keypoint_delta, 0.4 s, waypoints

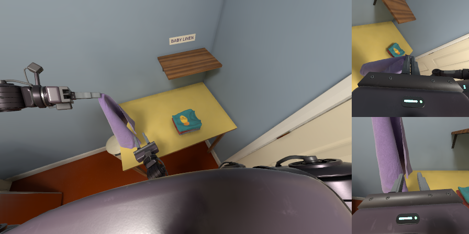R -194 590 260, -52 7 85, 85 0 52, 37. L -300 326 315, 80 41 44, 60 -65 -48, 2. Base. Camera 841, 0 83 55, 100 0 0

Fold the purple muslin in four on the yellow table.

R491474516500499500500499500 L500500500497503502502497498
